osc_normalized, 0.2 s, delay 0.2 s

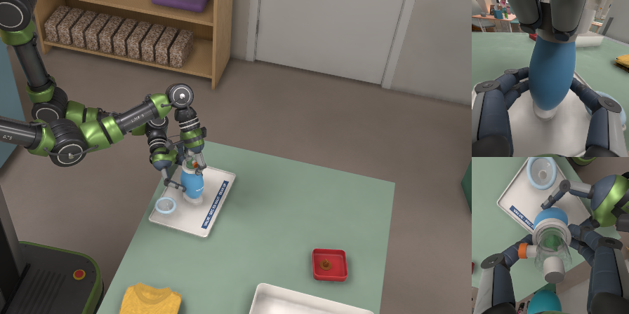R 612 144 1007, 0 1 -100, -72 69 1, 49, tips 0 -32 144, 12 34 146, -12 33 146. L 604 148 921, 86 -47 -23, -48 -88 2, 54, tips 0 35 144, 12 -36 146, -12 -36 146. Base. Camera 954 -1142 2414, -11 69 -72, 98 21 5

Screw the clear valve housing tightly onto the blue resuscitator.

[-0.002, -0.002, 0.004, -0.007, 0.007, -0.131, 0.46, 0.000, -0.011, 0.002, 0.000, 0.008, 0.003, 0.000, 0.021, 0.007, 0.000, 0.000, 0.000, 0.000, 0.000, 0.000, 0.38, 0.000, 0.000, 0.000, 0.000, 0.000, 0.000, 0.000, 0.000, 0.000, 0.000, 0.000, 0.000]
